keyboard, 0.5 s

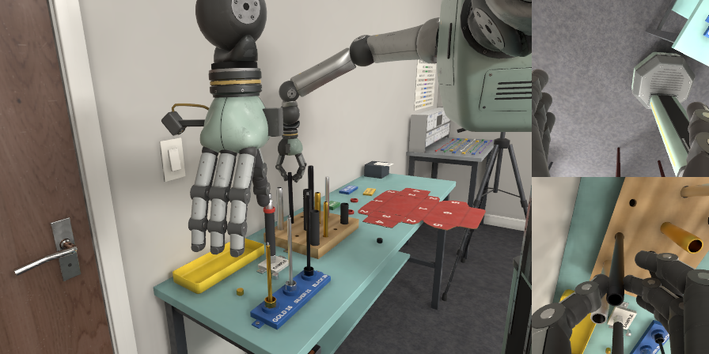R 80 336 1258, 0 100 0, 98 0 -22, 10, tips 0 -19 146, 23 23 146, 0 9 144, -23 23 146. L -35 156 409, -1 100 0, 32 0 95, 126, tips 0 76 145, 23 -74 147, 0 -74 147, -23 -74 147. Base. Camera 524, -1 26 97, 100 4 0

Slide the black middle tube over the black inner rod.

R> r14 s1 x10 thumb 0 2 -1
